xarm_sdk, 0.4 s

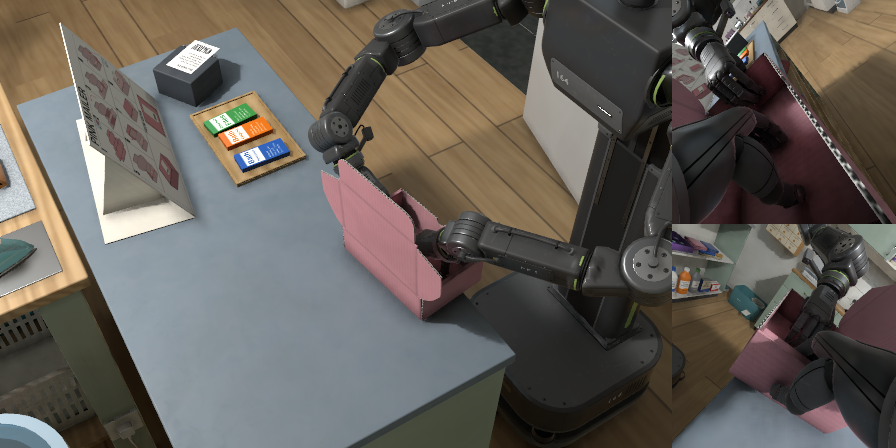R 506 -117 889, -11 18 -98, -9 98 19, 4, tips 14 32 102, 18 48 104, 3 50 104, -10 51 102, -23 52 91. L 485 30 874, 1 -1 -100, -18 98 -1, 53, tips 9 -7 104, 17 -73 105, 3 -73 105, -10 -73 102, -23 -74 92. Base. Camera 1077 806 2089, -30 -59 -75, -87 50 -5
right.set_servo_cartesian([505.5, -116.6, 888.8, 169.3, -5.0, -173.9])
right.set_gripper_position(46)
right.move_thumb(13.6, 32.0, 102.3)
right.move_index(18.1, 48.2, 104.2)
right.move_middle(3.3, 49.8, 103.6)
right.move_ring(-10.5, 50.6, 101.6)
right.move_little(-23.0, 52.3, 91.2)
left.set_servo_cartesian([485.4, 30.1, 874.4, -179.5, 0.5, -169.4])
left.set_gripper_position(563)
left.move_thumb(8.9, -7.0, 103.8)
left.move_index(16.9, -73.0, 105.3)
left.move_middle(2.9, -73.0, 104.8)
left.move_ring(-10.1, -73.2, 101.9)
left.move_little(-23.0, -73.9, 92.1)
base.move(0.0, 0.0, 0.0)

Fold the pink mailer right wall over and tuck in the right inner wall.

right.set_servo_cartesian([502.4, -115.9, 888.3, 174.1, -13.5, -173.7])
right.set_gripper_position(0)
right.move_thumb(14.4, 47.5, 96.8)
right.move_index(17.0, 40.8, 102.3)
right.move_middle(3.7, 48.4, 103.8)
right.move_ring(-10.5, 48.5, 101.5)
right.move_little(-22.4, 49.9, 90.6)
left.set_servo_cartesian([482.4, 32.3, 861.8, -180.1, -0.1, -169.6])
left.set_gripper_position(566)
left.move_thumb(12.4, -6.4, 104.4)
left.move_index(17.8, -72.1, 105.7)
left.move_middle(2.9, -72.5, 104.8)
left.move_ring(-10.1, -73.4, 101.9)
left.move_little(-22.9, -74.2, 91.6)
